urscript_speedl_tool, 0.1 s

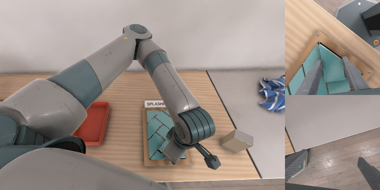R 687 306 48, 0 100 0, 91 0 -41, 128. L 118 529 122, 0 100 1, -69 1 -72, 50. Base. Head 24 52. Camera 576, 0 79 61, 100 0 0

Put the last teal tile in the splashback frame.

speedl(in_tool([0.000, 0.000, 0.000, 0.00, 0.00, 0.00]), a=5) # right
rq_move(0) # right
speedl(in_tool([-0.001, -0.001, 0.026, 0.00, 0.00, 0.00]), a=5) # left
rq_move(175) # left
set_base([0.000, 0.000, 0.00])
set_head([0.00, 0.00])
